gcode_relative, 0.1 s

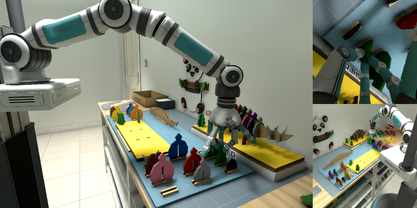R 736 -144 82, -1 0 -100, -28 96 0, 13, tips 0 -14 146, 113 -37 129, 8 12 147, -9 12 147, -113 -36 129. Base. Camera 435 -670 371, 12 97 -22, 99 -13 -1

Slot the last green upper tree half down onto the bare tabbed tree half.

G91 G1 X0.0 Y-0.9 Z-1.5 A0.0 B0.0 C0.0 S4.3
M100 (thumb) 0.0 2.0 0.0
M100 (middle) -1.0 -2.0 0.0
M100 (ring) 1.0 -1.0 0.0
